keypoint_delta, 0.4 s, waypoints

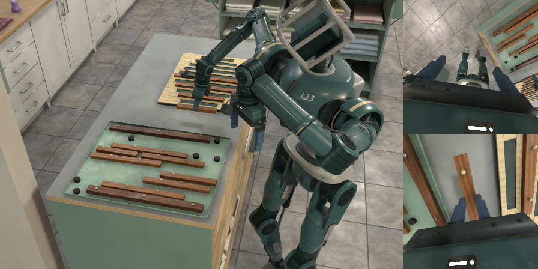R -40 1214 1696, -19 98 5, 23 0 97, 25. L 115 851 1043, 0 100 0, -50 0 87, 110. Base. Camera 1297, -1 63 78, 100 1 0

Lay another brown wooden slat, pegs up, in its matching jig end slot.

R508507594506499526496499478 L500500500
